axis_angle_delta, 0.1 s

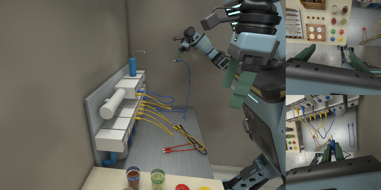R 418 -554 477, 33 26 -91, 13 -96 -23, 13. L 355 331 561, 13 -2 -99, -17 -99 0, 110. Base. Camera 496 687 693, 15 -91 -38, -99 -15 -3

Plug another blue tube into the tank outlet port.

right position: -0.4 0.2 2.2; rotation: 0.89 0.46 0.07 1.1; gripper: 0.0
left position: 0.0 0.0 0.0
base: 0.0 0.0 0.0
